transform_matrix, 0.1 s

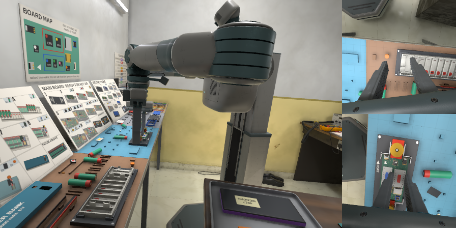R 474 -47 36, 0 0 -100, 97 -25 0, 24. L 505 282 132, 0 0 -100, 1 100 0, 50. Base. Camera 533 894 352, -22 -95 -21, -97 21 7
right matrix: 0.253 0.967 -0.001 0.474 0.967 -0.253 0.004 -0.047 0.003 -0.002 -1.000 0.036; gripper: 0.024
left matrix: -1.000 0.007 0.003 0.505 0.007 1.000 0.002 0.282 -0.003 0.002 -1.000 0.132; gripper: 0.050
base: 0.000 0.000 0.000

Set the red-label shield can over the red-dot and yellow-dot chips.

right gripper: 0.039
left matrix: -1.000 0.007 0.003 0.505 0.007 1.000 0.003 0.282 -0.002 0.003 -1.000 0.132
